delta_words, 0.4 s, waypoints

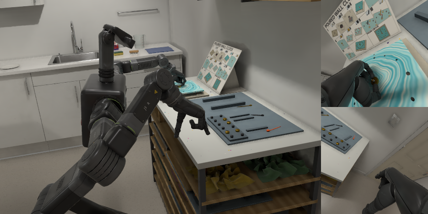R 77 459 940, 0 100 1, 100 0 9, 65, tips 15 -9 124, 15 99 126, 7 44 74, -10 40 66, -21 39 60. L 78 609 1934, 0 100 0, -86 0 -51, 10, tips 17 -30 106, 18 -64 108, 7 -45 63, -10 -42 56, -22 -42 51. Base. Camera 645, -3 36 93, 100 7 0

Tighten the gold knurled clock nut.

R right 0 close 1t500500500i500504499m500500499r500500499l500500500 L right 2 down 1 cw 39 close 10t501491496i502510496m500500500r500500500l501501501 B500500500
